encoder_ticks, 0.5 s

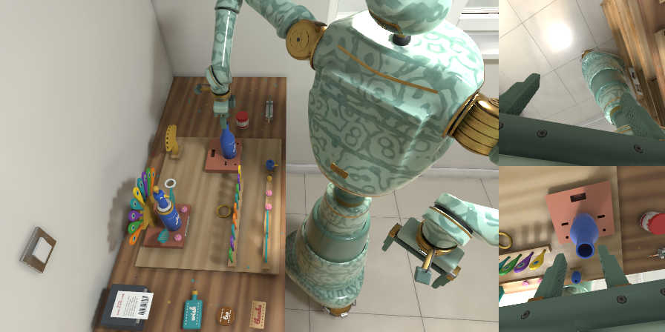R joints 30 108 -74 130 85 -55 95, 189 -467 237, 1 -2 -100, -74 -68 0, 44. L joints 112 73 -110 138 126 -103 96, 291 288 386, 0 0 -100, 0 -100 0, 110. Torso joints 562. Base. Camera 709 254 1126, -39 -45 -80, -71 70 -5
2386,3277,1207,3528,3014,1428,3128,44,3318,2882,793,3619,3481,875,3138,110,562,0,0,2048

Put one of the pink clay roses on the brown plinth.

2389,3043,1292,3539,2874,1173,3421,44,3318,2883,793,3619,3481,874,3137,110,562,0,0,2048
